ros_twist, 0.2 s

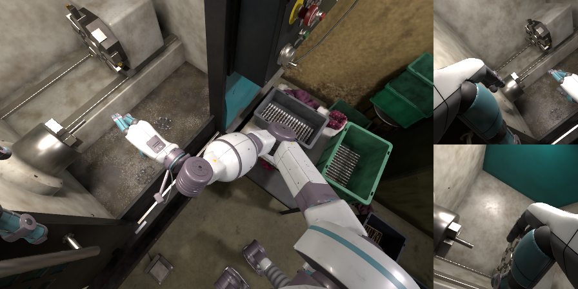R 734 -24 392, 85 16 -51, 52 -1 86, 47, tips 22 12 152, 21 103 153, 8 54 93. L 584 139 646, 0 0 -100, -100 0 0, 119, tips 21 14 152, 30 -130 154, 6 -130 154. Camera 359 -36 927, 28 -26 -92, -68 -73 0

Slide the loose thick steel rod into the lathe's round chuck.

right_twist: {linear: {x: -0.086, y: -0.014, z: 0.005}, angular: {x: 0.00, y: 0.00, z: 0.00}}
right_gripper: {position: 0.046}
right_thumb: {thumb_x: -0.006, thumb_y: 0.004, thumb_z: 0.001}
right_index: {index_x: 0.000, index_y: 0.000, index_z: 0.000}
right_middle: {middle_x: 0.000, middle_y: 0.000, middle_z: 0.000}
left_twist: {linear: {x: 0.000, y: 0.000, z: 0.000}, angular: {x: 0.00, y: 0.00, z: 0.00}}
left_gripper: {position: 0.119}
left_thumb: {thumb_x: 0.000, thumb_y: 0.000, thumb_z: 0.000}
left_index: {index_x: 0.000, index_y: 0.000, index_z: 0.000}
left_middle: {middle_x: 0.000, middle_y: 0.000, middle_z: 0.000}
